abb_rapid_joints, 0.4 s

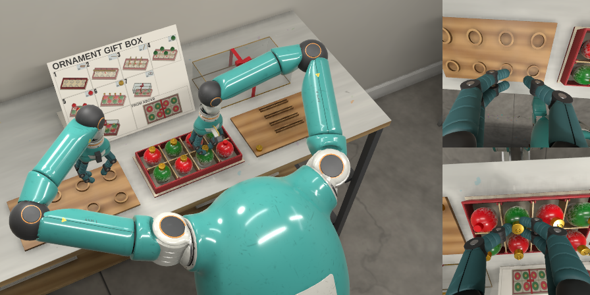R joints 140 54 -94 116 111 -74 -3, 411 -39 88, 0 3 -100, 0 100 3, 11, tips 0 -15 145, 12 13 146, -12 14 146. L joints 118 95 -70 120 -72 97 -37, 430 300 132, 1 4 -100, 0 -100 -4, 23, tips 0 21 145, 12 -19 146, -12 -19 147. Torso joints 361. Base. Camera -585 524 1543, 53 -33 -79, -47 -88 5
T_ROB_R: MoveAbsJ [139.8,54.5,-93.7,116.5,111.1,-74.3,-3.4], vmax, fine, tool0;
T_ROB_R: g_MoveTo 11.0;
T_ROB_R: Set_thumb [0.0,-14.5,145.2];
T_ROB_R: Set_index [11.5,13.2,146.5];
T_ROB_R: Set_middle [-11.5,14.0,146.5];
T_ROB_L: MoveAbsJ [117.8,94.8,-70.2,119.8,-71.9,96.7,-36.5], vmax, fine, tool0;
T_ROB_L: g_MoveTo 22.5;
T_ROB_L: Set_thumb [0.0,20.6,145.4];
T_ROB_L: Set_index [11.5,-19.1,146.4];
T_ROB_L: Set_middle [-11.5,-19.0,146.5];
Set_torso [361.4];
Set_base [0.0,0.0,0.0];

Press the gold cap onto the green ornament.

T_ROB_R: MoveAbsJ [139.3,54.1,-93.9,116.5,110.4,-73.8,-3.0], vmax, fine, tool0;
T_ROB_R: g_MoveTo 0.0;
T_ROB_R: Set_thumb [0.0,-5.7,141.9];
T_ROB_R: Set_index [11.5,6.5,143.9];
T_ROB_R: Set_middle [-11.5,6.0,143.6];
T_ROB_L: Set_thumb [0.0,20.7,145.4];
T_ROB_L: Set_index [11.5,-18.9,146.4];
T_ROB_L: Set_middle [-11.5,-19.4,146.5];
Set_base [-0.1,0.1,0.0];
